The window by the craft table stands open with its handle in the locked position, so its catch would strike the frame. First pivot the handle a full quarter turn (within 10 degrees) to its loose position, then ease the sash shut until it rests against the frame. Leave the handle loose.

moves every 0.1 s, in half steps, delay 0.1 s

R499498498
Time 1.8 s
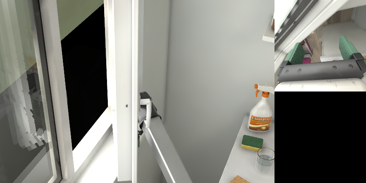C537 R508831612500600500541500591094e517789589

R506492495501498504500
R515484490503496513500
R528474484505494522500
R539466478504490530500
R546460475505488535500
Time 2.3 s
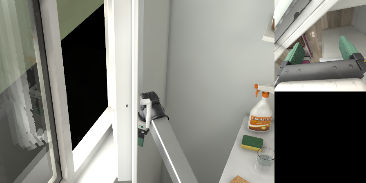C537 R512828609489599502537503593094e524787587

R546458475505488535500
R545456473505490535500
R544456474505490535500
R544454471507488536500
R543452470507488536500
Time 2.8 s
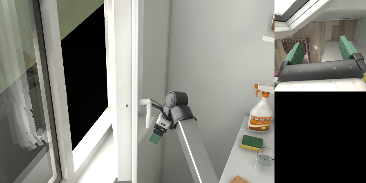C537 R525817603457590503526509596094e549781579

R541450468505488535500
R540448470505488535500
R537444467505490535500
R533442462505490535500
R529440460505488535500
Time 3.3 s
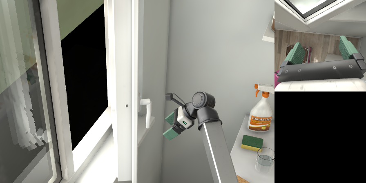C537 R536803595431572502512510599094e572778571

R524438460507488536500
R517436458507488536500
R509432454505488535500
R499430452505488535500
R488432451505490535500
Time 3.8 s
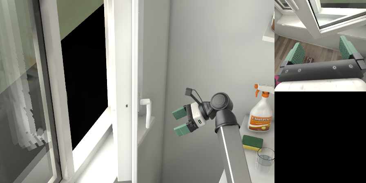C537 R541787584411546496499506600094e586775563

R479440455506490532500
R474450462505490527500
R475462474502492522500
R481474480503496516500
R487484487502498509500
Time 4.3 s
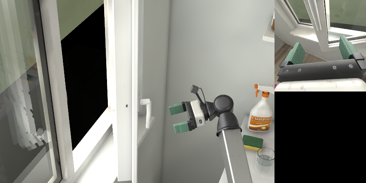C537 R536774575403523490490501600094e586773556

hold
hold
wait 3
R496496498
hold
hold
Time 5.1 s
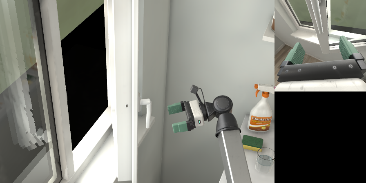C537 R535773574403521490490500599094e585773555

R495498497501500502488
R473496496499500508500
R448494494497500515487
R426492492497500521500
R416494492499500524489
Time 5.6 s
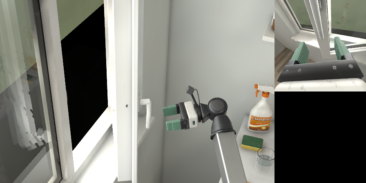C537 R528772573401513490489500599070e581775555

R421494493499500521500
R434494492499500514488
R452496493
R468498496
R482498497
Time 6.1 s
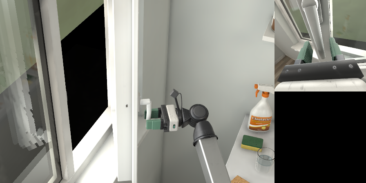C537 R511771571401500489489500599047e566781553

hold
hold
R499498498500500500460
R499498498500500500460
R499498498500500500460
R499498498500500500460
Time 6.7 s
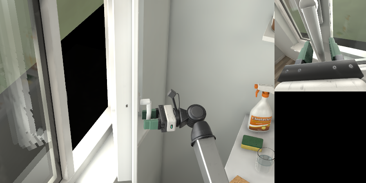C537 R510771571401500490490500599016e564781553

R497498497500500500484
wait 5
R498496504511500501500
R497496513523500502500
R496494524537500503500
R495492535548502504500
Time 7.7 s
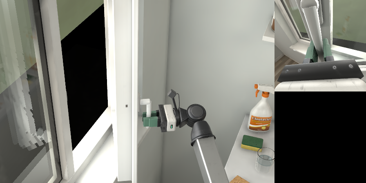C537 R509771572401500489489492599018e563781555

R493490539551502505500
R495486541551502505500
R493484539549502506500
R493480539549502506500
R495478538549504506500
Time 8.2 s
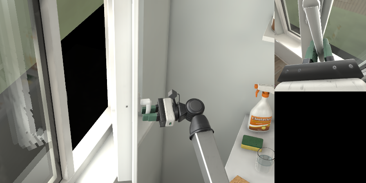C537 R509770578401500488489460591018e563780561

R494474536549504506500
R494472534548502504500
R493470532548502504500
R494466531549502506500
R495464528549502506500
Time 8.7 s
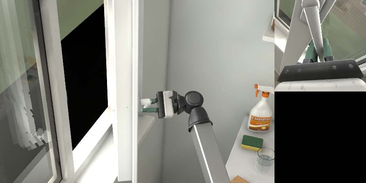C537 R508766585401501489491430571018e562776567

R495462525548502507500
R495462522548502507500
R495460519548502507500
R496458517549502506500
R496456514550502508500
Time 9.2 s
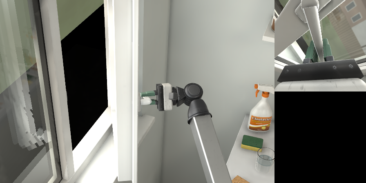C537 R508760589401501489495409542017e562770572

R496456511550502508500
R496456508548502507500
R497448505546500506500
R497452503539500507500
R497462500531500506500
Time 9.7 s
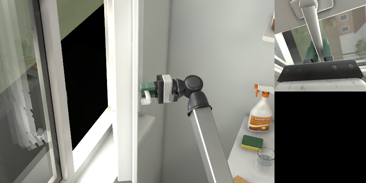C537 R508753592401502489498400507017e561763574

R497472500518500506500
hold
hold
R482482497505506503500
R464486494503512503500
R438488491503520503500
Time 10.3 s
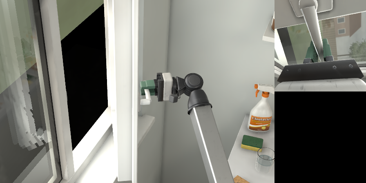C537 R507751592400501490499400500017e561761573

R427492493500522503500
R418492495501526502500
R413492499501526502500
R410492504501528502500
R411496509501526502500
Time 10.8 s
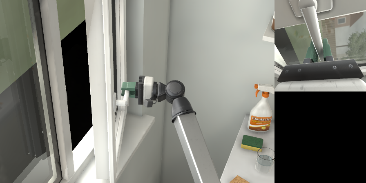C537 R485751591401500515500400500017e539762560

R419496512501524502500
R431496513500520500500
R445496512500514500500
R458496509500510500500
R470496507502506499500
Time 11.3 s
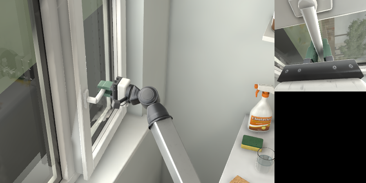C537 R468751594406500535500400500017e523762556

R480496504502502499500
R488494502500500500500
hold
hold
hold
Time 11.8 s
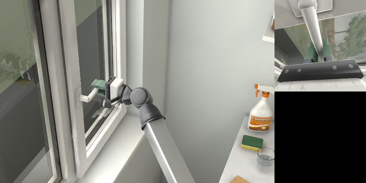C537 R463751596408500540500400500016e518762555

R496494498
R490494500500498500500
R486496501500500500500
R484494503500502500500
R486494501
R488494502500500500500
R485494504
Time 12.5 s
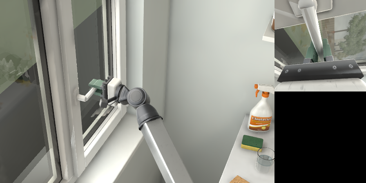C537 R461751596409500542500400500016e516762555

R499494498
hold
hold
hold
hold
R497494497
R499492498
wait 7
R499496498500500500526
hold
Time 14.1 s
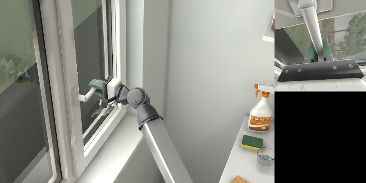C537 R461751596409500542500400500016e516762555

hold
hold
R499502496500500500540
R515502490500500500540
R534502482502500499521
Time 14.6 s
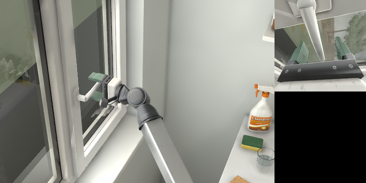C537 R462751596409500542500400500082e517762554

R561500470
R581500459
R592500455
R595500455
R577498462
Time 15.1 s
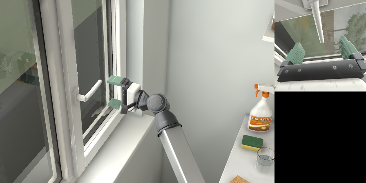C537 R484751586409500542500400500094e537763545

R558498473
R530498486
R511498494
hold
hold
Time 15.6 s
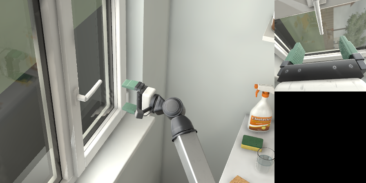C537 R492751583409500542500400500094e544763541

hold
hold
hold
hold
hold
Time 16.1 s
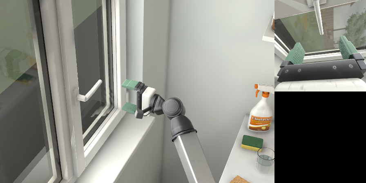C537 R492751583409500542500400500094e544763541

hold
hold
hold
hold
hold
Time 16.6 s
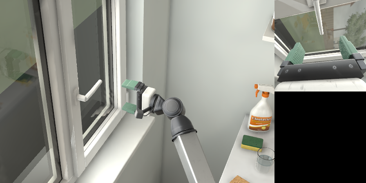C537 R492751583409500542500400500094e544763541

done
